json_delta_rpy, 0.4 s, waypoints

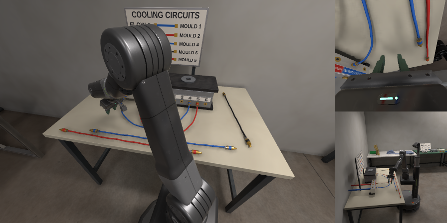R 351 521 103, 14 47 -87, -96 28 -1, 36. Base. Camera -89 29 571, 73 24 -64, 32 -95 0

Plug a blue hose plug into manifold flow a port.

{"arm": {"position": {"x": -100.2, "y": 44.7, "z": -36.8}, "rotation": {"roll": 0.4, "pitch": 0.5, "yaw": 25.8}}, "base": {"forward": 0.0, "left": -0.1, "turn_left": 0.0}}
